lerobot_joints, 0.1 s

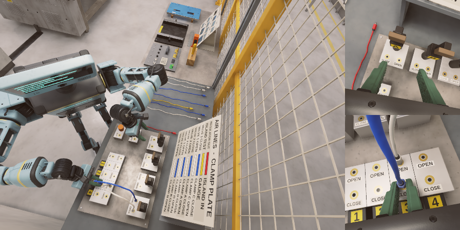R joints 119 37 -89 105 71 -56 27, 590 -63 77, 44 43 -78, 72 -69 2, 14. L joints 154 39 -101 108 90 -105 -67, 518 250 234, 31 38 -87, 78 -63 -1, 56. Torso joints 354. Base. Camera 867 103 1062, -39 35 -85, 52 85 11
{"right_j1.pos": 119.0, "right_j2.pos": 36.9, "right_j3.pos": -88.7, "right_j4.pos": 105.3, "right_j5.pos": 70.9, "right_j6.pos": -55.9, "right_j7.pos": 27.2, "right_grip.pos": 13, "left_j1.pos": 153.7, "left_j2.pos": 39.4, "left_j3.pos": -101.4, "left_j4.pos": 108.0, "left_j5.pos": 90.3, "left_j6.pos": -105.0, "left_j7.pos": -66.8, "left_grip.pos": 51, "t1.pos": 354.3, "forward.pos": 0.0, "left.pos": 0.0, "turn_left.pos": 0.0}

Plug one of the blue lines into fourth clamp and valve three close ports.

{"right_j1.pos": 118.9, "right_j2.pos": 36.6, "right_j3.pos": -90.3, "right_j4.pos": 104.7, "right_j5.pos": 71.0, "right_j6.pos": -54.9, "right_j7.pos": 27.2, "right_grip.pos": 0, "left_j1.pos": 153.6, "left_j2.pos": 39.3, "left_j3.pos": -101.5, "left_j4.pos": 107.8, "left_j5.pos": 90.2, "left_j6.pos": -105.0, "left_j7.pos": -66.9, "left_grip.pos": 51, "t1.pos": 354.9, "forward.pos": 0.0, "left.pos": 0.1, "turn_left.pos": 0.0}
